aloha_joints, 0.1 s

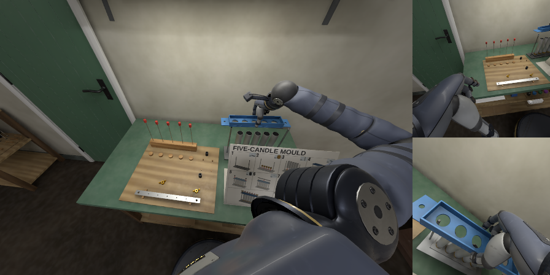R joints 121 108 -115 125 54 -78 57, 390 -517 279, 0 0 -100, 79 -61 0, 31, tips 15 16 124, 16 78 126, 6 45 62, -10 43 56, -22 42 51. L joints 2 65 21 111 107 -86 1, 401 340 333, -25 -43 -87, -87 50 0, 72, tips 15 12 123, 16 -105 124, 6 -43 74, -10 -40 66, -22 -39 60. Torso joints 760. Base. Head -35 47. Camera 115 -46 691, 56 -39 -73, -57 -82 0
[0.030, 1.140, 0.371, 1.940, 1.863, -1.509, 0.011, 0.75, 0.015, 0.012, 0.123, 0.016, -0.105, 0.124, 0.006, -0.043, 0.074, -0.010, -0.040, 0.066, -0.022, -0.039, 0.060, 2.108, 1.886, -2.010, 2.182, 0.948, -1.360, 0.998, 0.32, 0.015, 0.016, 0.124, 0.016, 0.078, 0.126, 0.006, 0.045, 0.062, -0.010, 0.043, 0.056, -0.022, 0.042, 0.051, 0.760, 0.000, 0.000, 0.000, -0.609, 0.820]

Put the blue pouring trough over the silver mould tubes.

[0.030, 1.139, 0.371, 1.938, 1.863, -1.509, 0.009, 0.75, 0.015, 0.012, 0.123, 0.016, -0.106, 0.124, 0.006, -0.043, 0.074, -0.010, -0.040, 0.066, -0.022, -0.039, 0.060, 2.081, 1.948, -1.979, 2.127, 0.958, -1.307, 0.890, 0.16, 0.017, 0.048, 0.116, 0.019, 0.046, 0.117, 0.006, 0.045, 0.062, -0.010, 0.044, 0.056, -0.021, 0.041, 0.052, 0.760, 0.000, 0.000, 0.000, -0.608, 0.820]
